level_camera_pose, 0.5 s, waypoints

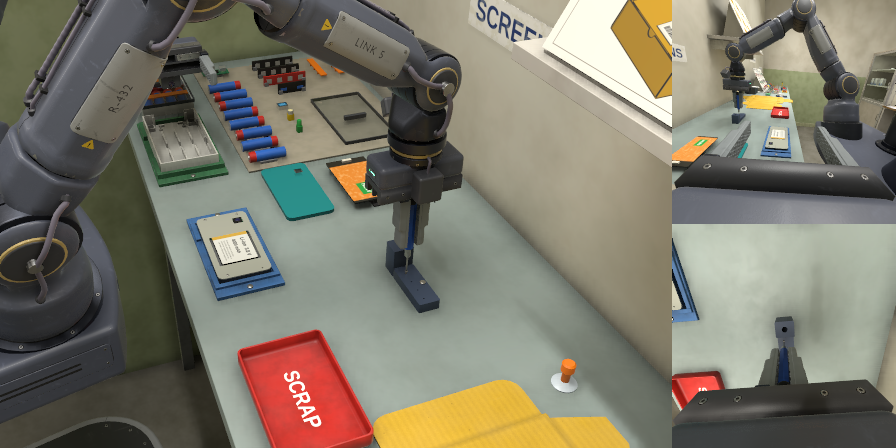R 101 562 773, 0 100 0, 93 0 37, 12. L -236 477 1053, 37 0 -93, -93 0 -37, 94. Base. Camera 640, 1 58 82, 100 -1 0
R525641443500600500593500537012 L441619513537500407407500463094 B500500500

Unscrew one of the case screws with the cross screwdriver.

R525641443500600500593500537000
